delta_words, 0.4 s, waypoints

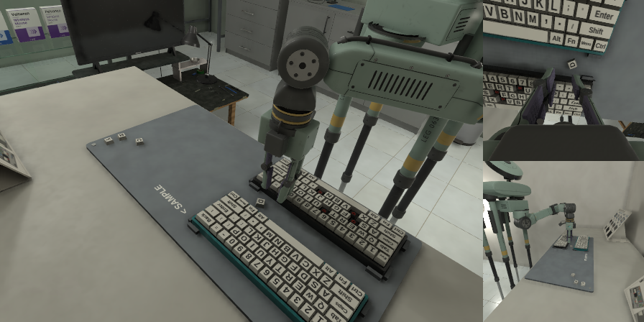R 99 377 407, 1 100 0, -81 0 59, 30. Camera 440, 5 62 78, 100 -8 0

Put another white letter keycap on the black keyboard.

R left 26 down 3 near 4 ccw 3
